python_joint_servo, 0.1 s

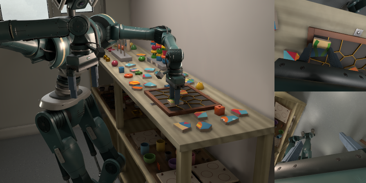R joints -9 109 21 113 -68 93 -152, 357 -394 260, 0 0 -100, 0 -100 0, 110. L joints 84 27 -95 88 -94 83 104, 492 106 63, -1 1 -100, -68 73 2, 47. Torso joints 431. Base. Camera 962 -1209 597, -42 84 -33, 90 44 -3
right.servo_j([-0.152, 1.906, 0.359, 1.972, -1.190, 1.616, -2.645])
right.gripper.move(0.110)
left.servo_j([1.473, 0.477, -1.660, 1.531, -1.647, 1.451, 1.810])
left.gripper.move(0.047)
torso.move(0.431)
base.move(0.000, 0.000, 0.000)

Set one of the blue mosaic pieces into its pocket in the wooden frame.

right.servo_j([-0.151, 1.904, 0.358, 1.971, -1.190, 1.616, -2.646])
left.servo_j([1.456, 0.473, -1.667, 1.523, -1.666, 1.432, 1.846])
left.gripper.move(0.044)
